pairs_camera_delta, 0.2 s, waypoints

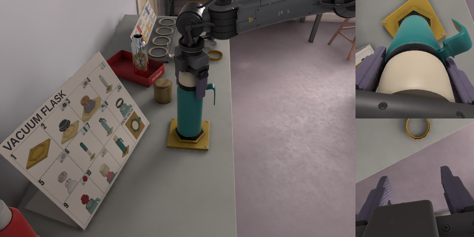R 198 -451 1190, 0 73 68, 40 -62 67, 73. L 38 -93 881, 1 73 68, 63 53 -57, 79. Base. Camera 738, 0 -73 -68

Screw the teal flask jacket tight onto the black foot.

R: position x=+0 y=+0 z=+0 | L: position x=-1 y=+1 z=-1 rotation rx=+0.1 ry=+18.4 rz=+17.6 grip=-8 | base forward=+0 left=+0 turn_left=+0.0
